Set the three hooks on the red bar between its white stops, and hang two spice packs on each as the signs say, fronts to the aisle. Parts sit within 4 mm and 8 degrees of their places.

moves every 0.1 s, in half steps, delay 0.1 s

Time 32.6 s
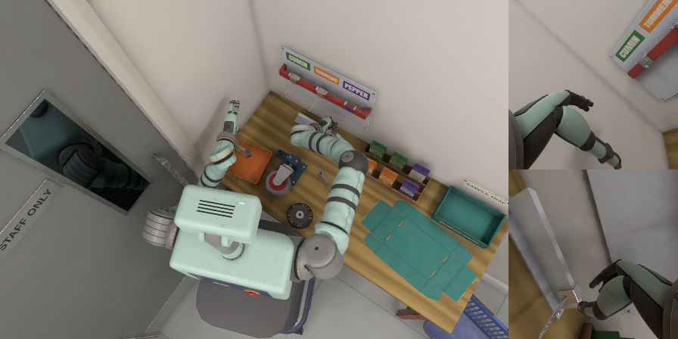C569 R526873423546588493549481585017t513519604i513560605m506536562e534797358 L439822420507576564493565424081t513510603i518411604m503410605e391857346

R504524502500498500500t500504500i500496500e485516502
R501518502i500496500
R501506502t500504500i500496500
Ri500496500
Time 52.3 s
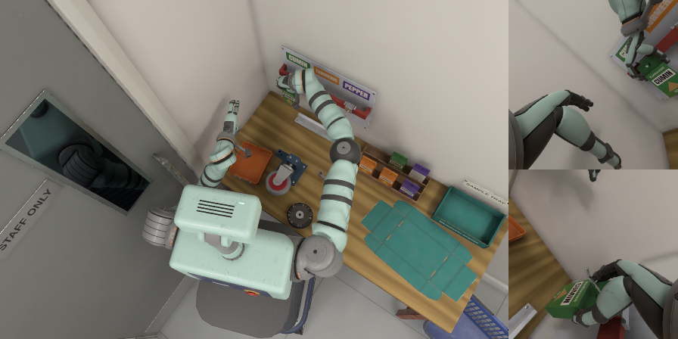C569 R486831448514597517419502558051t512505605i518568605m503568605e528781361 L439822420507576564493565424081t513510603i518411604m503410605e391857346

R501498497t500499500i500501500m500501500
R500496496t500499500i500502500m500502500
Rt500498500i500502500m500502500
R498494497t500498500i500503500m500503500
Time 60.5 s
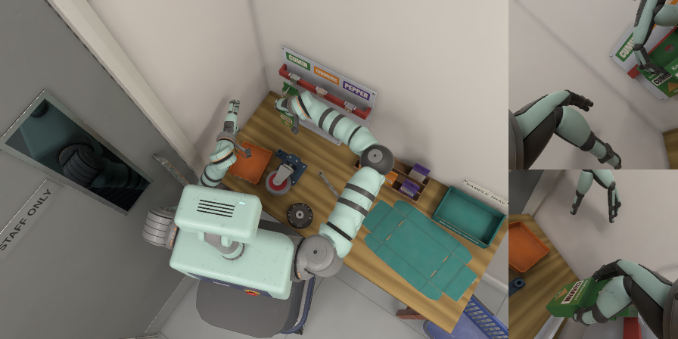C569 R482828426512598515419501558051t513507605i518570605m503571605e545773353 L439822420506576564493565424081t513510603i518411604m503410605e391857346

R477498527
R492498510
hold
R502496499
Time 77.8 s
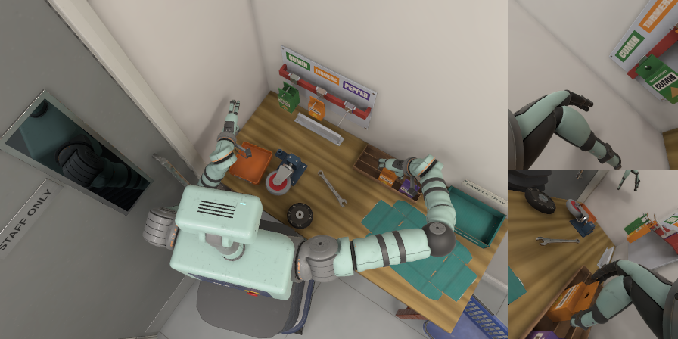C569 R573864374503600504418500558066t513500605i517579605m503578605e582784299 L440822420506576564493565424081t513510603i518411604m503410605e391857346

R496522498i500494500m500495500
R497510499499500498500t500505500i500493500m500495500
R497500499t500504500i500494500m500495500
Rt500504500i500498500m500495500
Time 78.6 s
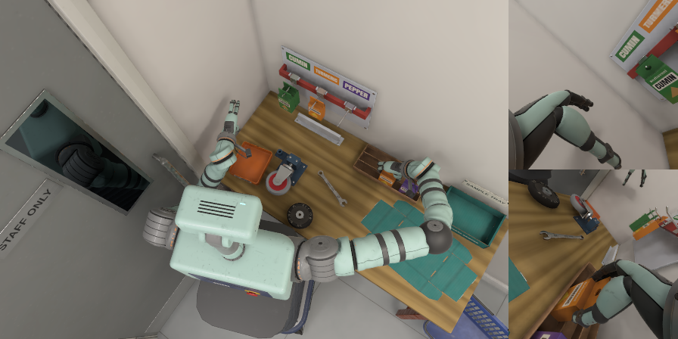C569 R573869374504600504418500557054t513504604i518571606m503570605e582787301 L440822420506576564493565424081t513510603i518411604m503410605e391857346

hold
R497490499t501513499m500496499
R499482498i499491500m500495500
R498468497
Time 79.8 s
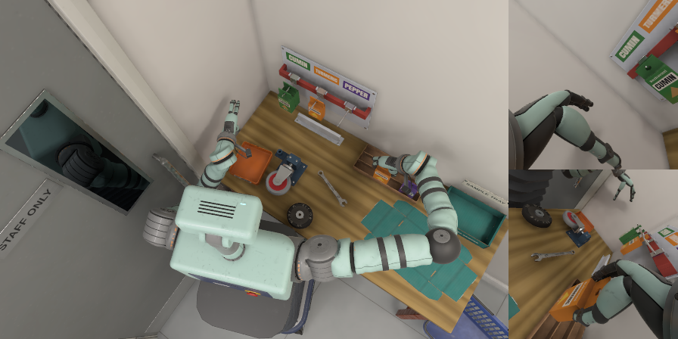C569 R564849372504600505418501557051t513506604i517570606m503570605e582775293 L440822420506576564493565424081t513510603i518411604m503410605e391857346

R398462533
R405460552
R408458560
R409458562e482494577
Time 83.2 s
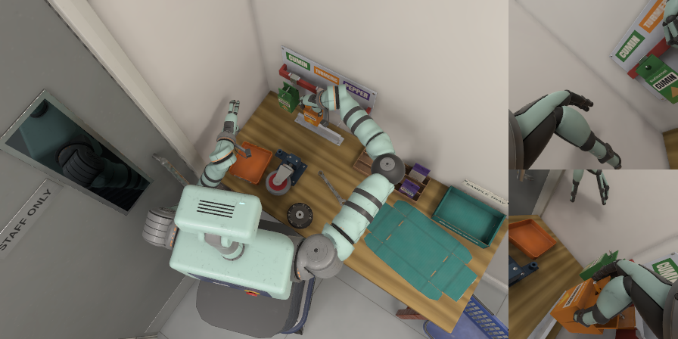C569 R505831425504600505418500557051t512507604i517570606m503570605e555778346 L439822420507576564493565424081t513510603i518411604m503410605e391857346

R499498498t501512500i500492499
hold
hold
R501500497t501507500i500496500m500498500
Rt500500499i500500501m500500501
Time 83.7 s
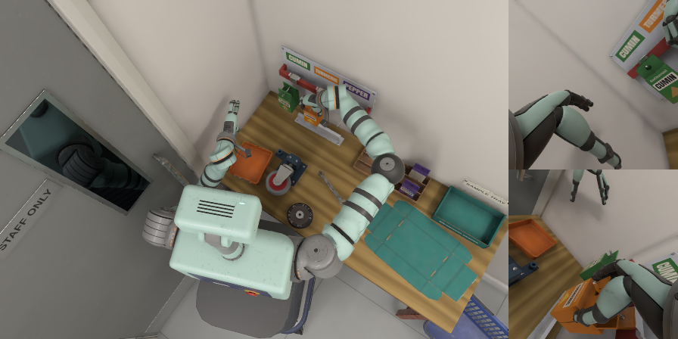C569 R505831425504600505418500557051t512506605i518570605m503570605e555778346 L439822420507576564493565424081t513510603i518411604m503410605e391857346

Rt500499500i500501500m500501500
R499498498t500498500i500501500m500502500
R499496498t500498500i500502499m500502499
R498494497t500498500i500503500m500503500
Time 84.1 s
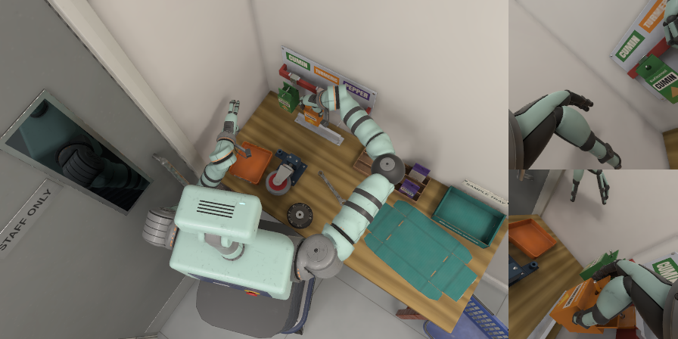C569 R506831425504600505418500557055t512504604i518572606m503572606e555778346 L439822420507576564493565424081t513510603i518411604m503410605e391857346

R493494488t500495500i500506500m500506500
R484496475t501496500i500506500
R472494456t501498500
R466490439
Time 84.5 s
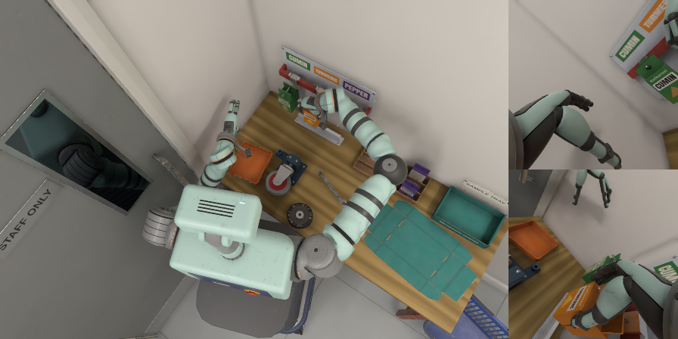C569 R503831422504600505418500557065t512500604i518577606m503578606e556777345 L439822420507576564493565424081t513510603i518411604m503410605e391857346

R478492431e524476471 Le498500504
R501494433
R537500434
R568506436498502501500
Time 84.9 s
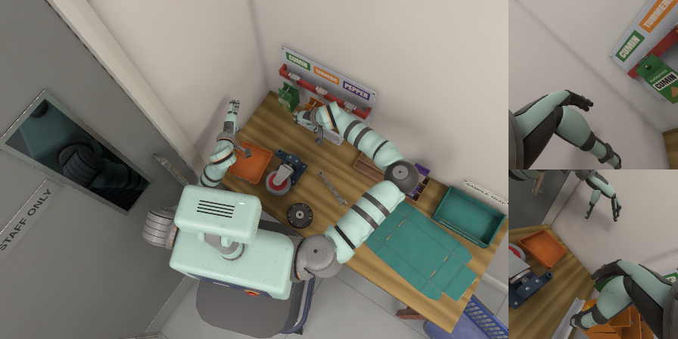C569 R500830409504600506418500557066t512500604i518578605m503578606e562772338 L439822420507576564493565424081t513510603i518411604m503410605e391857346

R587508436
R596508435498502501500
R596510435
R595510433497502499500
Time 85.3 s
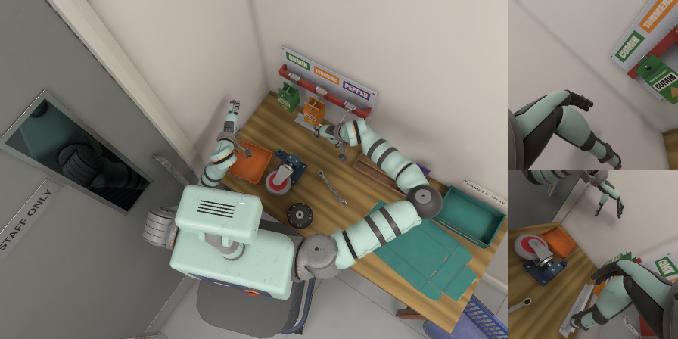C569 R521832394503600505419499559066t512500604i518578605m503578606e574772321 L440822420507576564493565424081t513510603i518411604m503410605e391857346

R596510435497504499500
R597512437
R598516441
R597522448499502498500
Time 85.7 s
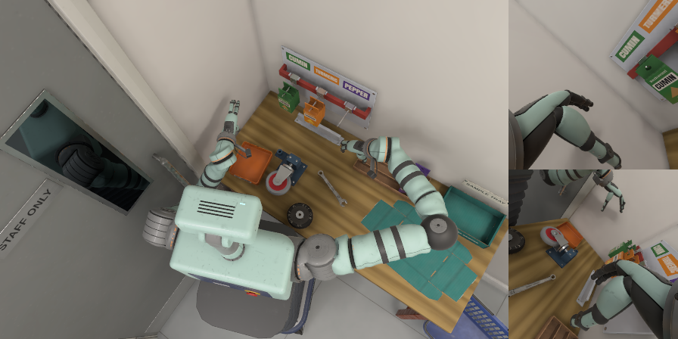C569 R542835380503600505420500560066t512500604i518578605m503578606e580772301 L440822420507576564493565424081t513510603i518411604m503410605e391857346

R598530453
R598536457500502500500
R600538463
R599540466
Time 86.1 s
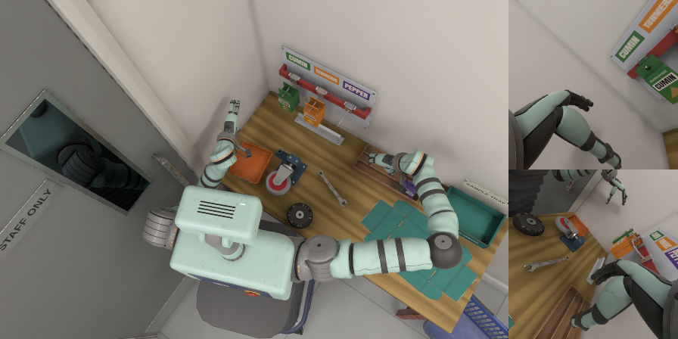C569 R565843370503600505421499561066t512500604i518578605m503578606e581772289 L440822420507576564493565424081t513510603i518411604m503410605e391857346

R595542467
R587538469
R569530475499502498500
R549522481e501510513
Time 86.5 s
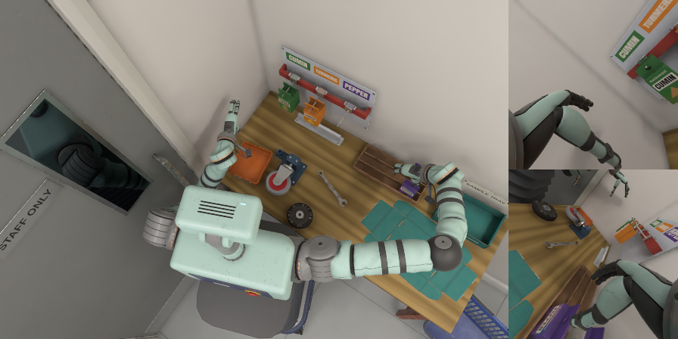C569 R585852364502600505421499561066t512500604i518578605m503578606e582776288 L440822420507576564493565424081t513510603i518411604m503410605e391857346

R529510489
R511500495
hold
hold
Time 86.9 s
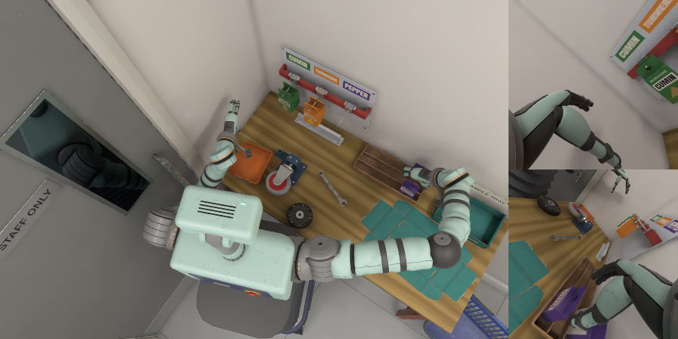C569 R591855362503600504422499562066t512500604i518578605m503578606e582777290 L440822420507576564493565424081t513510603i518411604m503410605e391856346

hold
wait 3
R494496499
hold
hold
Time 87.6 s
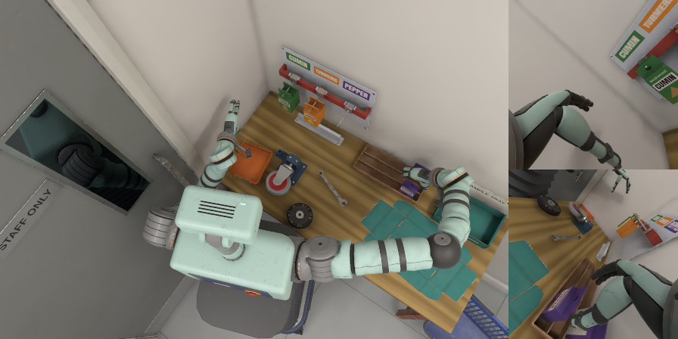C569 R591855362503600504422500562066t512500604i518578605m503578606e582777290 L440822420506576564493565424081t513510603i518411604m503410605e391856346

hold
R499508498
R497520499
R496528498
R496534498501500497500
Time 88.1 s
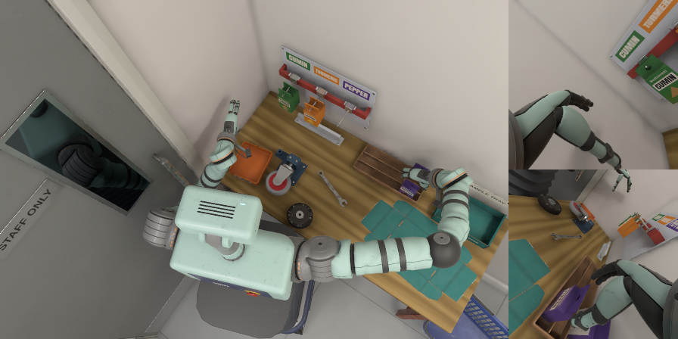C569 R591857362503600504421500562066t512500604i518578605m503578606e582778291 L440822420506576564493565424081t513510603i518411604m503410605e391856346

R496538498
R496534498t500504500i500497500m500498500
R496528498t500506500i500495500m500495500
R496522498t500506500
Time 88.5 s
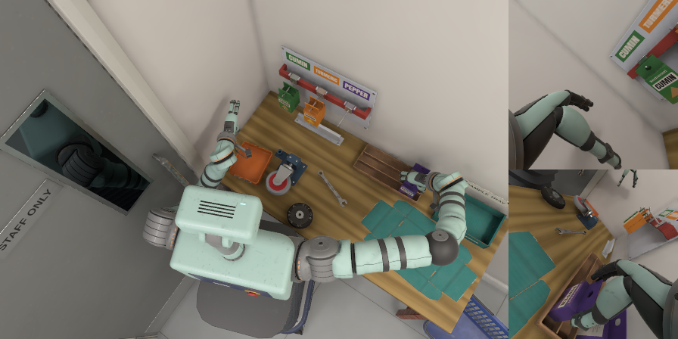C569 R591866362504600504421500562065t513501604i518578605m503578606e582783293 L440822420506576564493565424081t513510603i518411604m503410605e391856346

R499510498t500506500i500495500m500495500
Rt500505500i500495500m500495500
Rt500501500i500495500m500495500
Rt500503500i500499500m500499499
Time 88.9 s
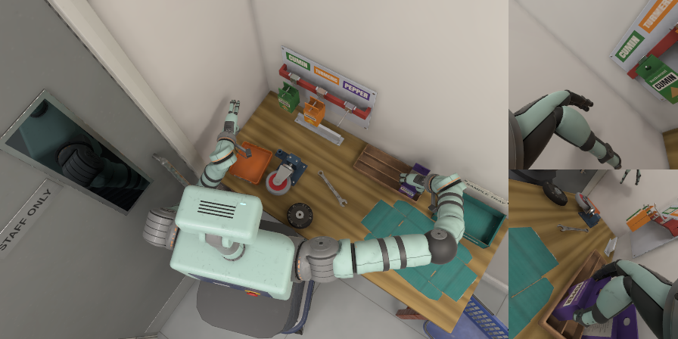C569 R591869362504600504421500562054t513506604i518573605m503573606e582785294 L440822420506576564493565424081t513510603i518411604m503410605e391856346

Rt500509500i500497500m500499499
Rt501514499i500495500m500498499
R497492499i500493500
R496480498t501513499i500492500m500495500
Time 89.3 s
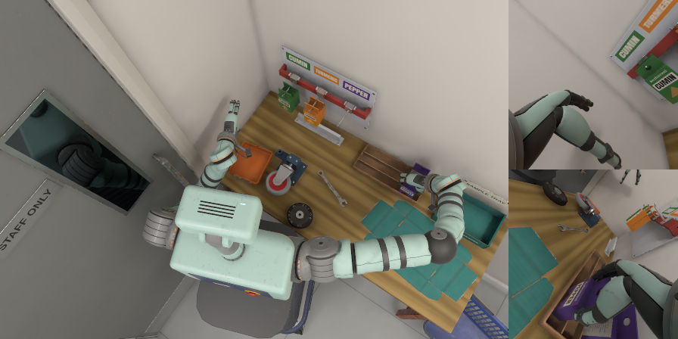C569 R591869362504600504421500562052t513508604i518572605m503573605e582785294 L440822420506576564493565424081t513510603i518411604m503410605e391856346

R496466498i500491500m500494500
R496444498
R494428494t500512499
R486428492
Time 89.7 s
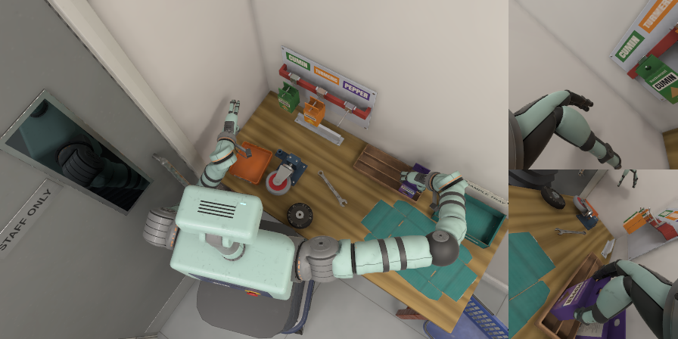C569 R591864362504600504421500562051t513508604i518572605m503572605e582780291 L440822420506576564493565424081t513510603i518411604m503410605e391857346

R474438488
R447456486
R420468489
R403468504498498501500
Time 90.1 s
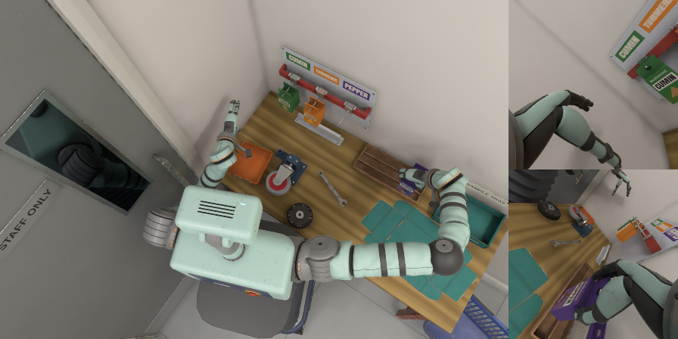C569 R584850359504600505422501562051t513508604i518572606m503572606e581772284 L440822420506576564493565424081t513510603i518411604m503410605e391856346

R394462524
R396456544501496502500
R402454559
R407454566
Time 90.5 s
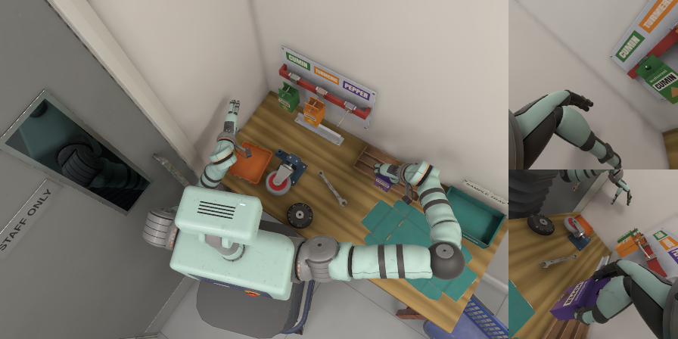C569 R563842364504600504421501561051t513508604i518572606m503572606e580769284 L440822420506576564493565424081t513510603i518411604m503410605e391856346

R408454565500498500500
R407454566e495502574
R409456569501498502500e490502582
R415466575e484506591
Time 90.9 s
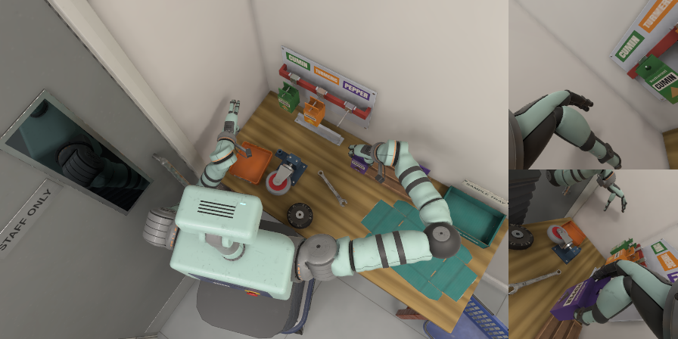C569 R543833379504600504420501560051t513508604i518572606m503572606e580771298 L440822420506576564493565424081t513510603i518411604m503410605e391857346

R423476577501498502500e476504593
R440484566e474508580
R458492550
R476496529502500499500
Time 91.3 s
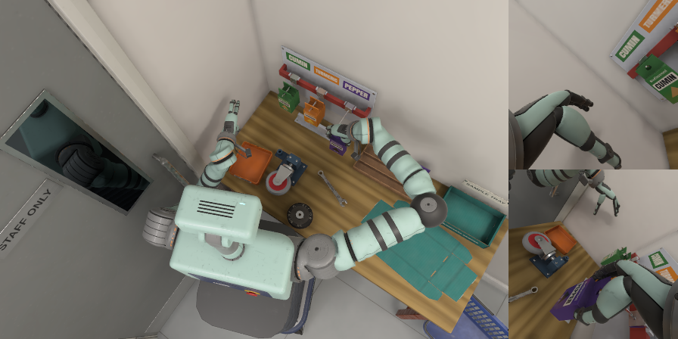C569 R526828395504600504419501558051t513508604i518572606m503572606e576772317 L440822420506576564493565424081t513510603i518411604m503410605e391857346

R490496511
hold
R498498497
hold
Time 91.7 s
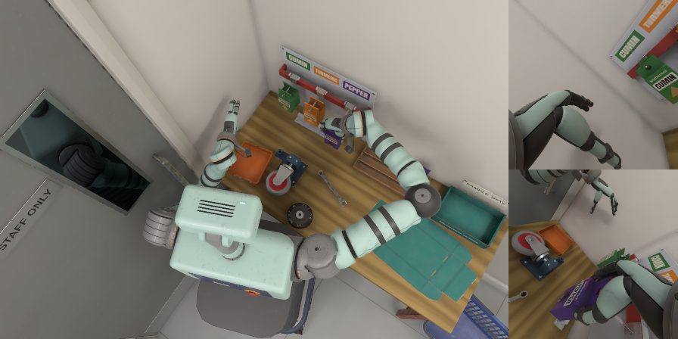C569 R523828400504600504419501558051t513508604i518572606m503572606e574772322 L440822420507576564493565424081t513510603i518411604m503410605e391857346

hold
R505496508
R511496517
R513500520501500502500
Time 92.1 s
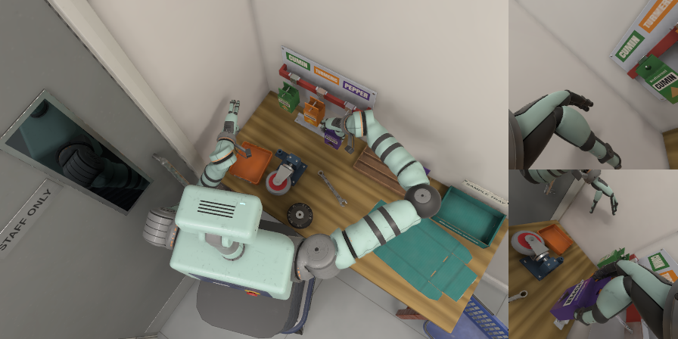C569 R524828400504600504419501558051t513508604i518572606m503572606e573773322 L440822420507576564493565424081t513510603i518411604m503410605e391857346

R513502520
R514502519
R513504518
R514502522
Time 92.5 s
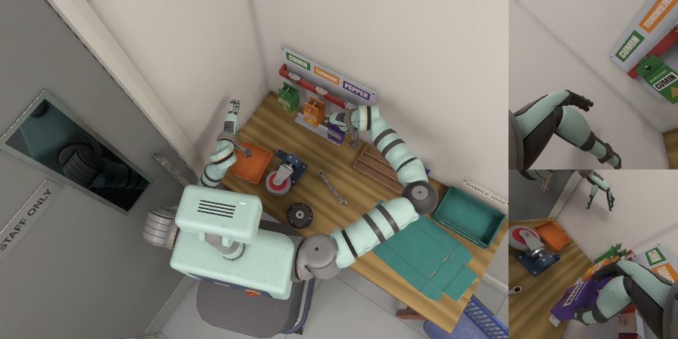C569 R527829405503600505419500558051t513508604i518572606m503572606e572775325 L440822420506576564493565424081t513510603i518411604m503410605e391857346

R515498524
R515498524
R518498524
R513500518
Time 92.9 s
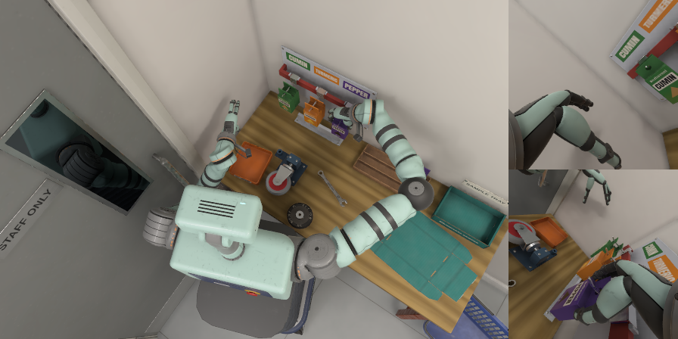C569 R531830411503600505419500558051t513508604i518572606m503572606e571776328 L440822420506576564493565424081t513510603i518411604m503410605e391857346

R506502510
R502500503
hold
hold
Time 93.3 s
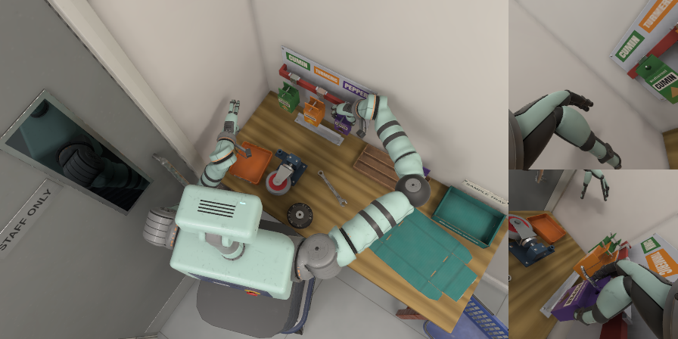C569 R533830414503600505419500558051t513508604i518572606m503572606e569778330 L440822420506576564493565424081t513510603i518411604m503410605e391857346

hold
R497498499t500506500i499496500m500498500
Rt501500500i500499500m500499500
Rt500499500i500501500m500501500
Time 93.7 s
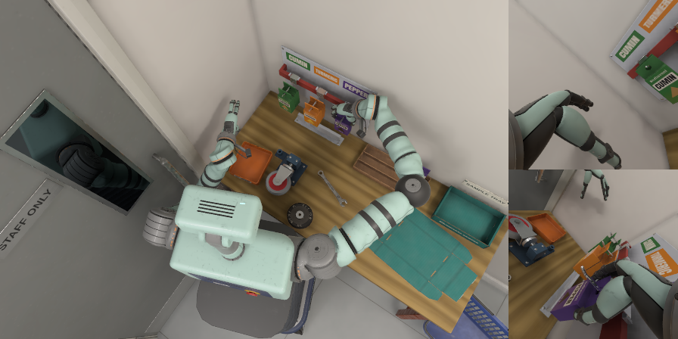C569 R533830414503600505419500558051t513508604i518572606m503572606e569778330 L440822420507576564493565424081t513510603i518411604m503410605e391857346

Rt500499500i500502500m500502500
R499496498t500499500i500503500m500503500
R498494497t500498500i500503500m500503500
R490494488t500493500i500506500m500506500
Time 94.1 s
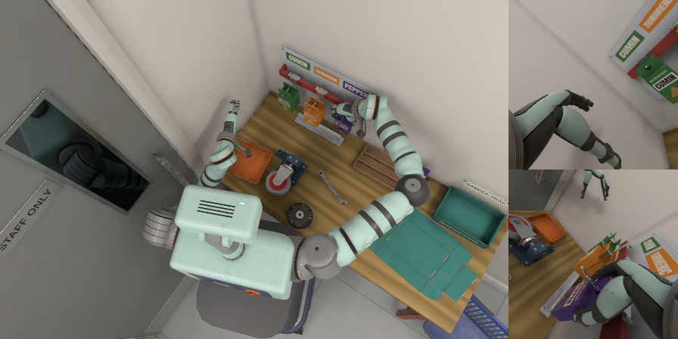C569 R533830414503600505419500558055t513506604i518574606m503574606e569778330 L440822420507576564493565424081t513510603i518411604m503410605e391857346

R481496474t500494500i500504500m500504500
R469494454t500496500
R459492438
R455490429
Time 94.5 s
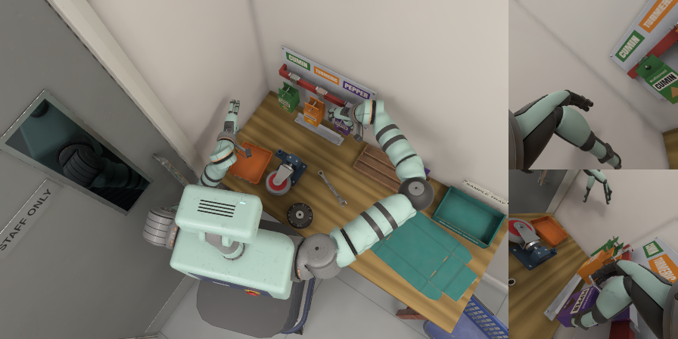C569 R531830410503600505419500558065t513501604i518579606m503579606e572776326 L440822420507576564493565424081t513510603i518411604m503410605e391857346

R463492426
R491496430502498499500
R522502434503498498500
R557508436502500496500
